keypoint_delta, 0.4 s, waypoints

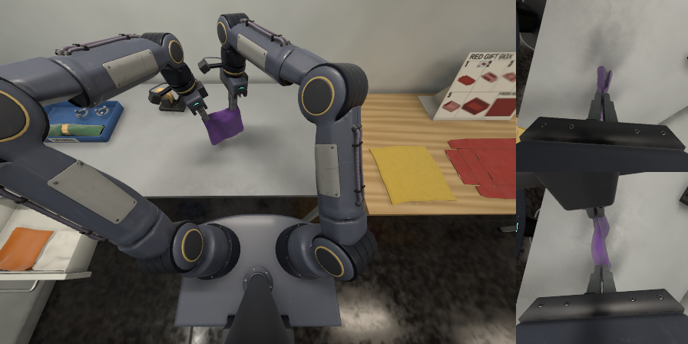R -92 447 492, -15 99 -8, -47 0 88, 3. L -183 446 442, 16 98 8, -49 0 87, 4. Base. Head 0 63. Camera 1487, 0 89 45, 100 0 0

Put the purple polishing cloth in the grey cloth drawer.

R483499489488501512503501508 L468500530511500487496501491 B500500500
